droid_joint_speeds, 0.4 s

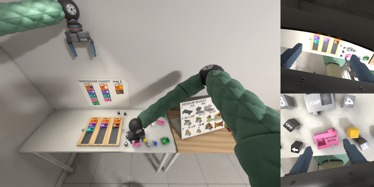R joints 90 18 -127 126 -114 61 -74, 461 29 49, 0 0 -100, 15 -99 0, 70. L joints 121 55 -103 100 109 -99 44, 755 352 575, 0 0 -100, 0 -100 0, 110. Torso joints 747. Camera 150 5 757, 77 0 -63, 0 -100 0

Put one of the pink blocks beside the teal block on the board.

[-0.09, -0.02, -0.04, -0.08, -0.09, -0.02, 0.00, 0.36, 0.00, 0.00, 0.00, 0.00, 0.00, 0.00, 0.00, 0.00, 0.000]
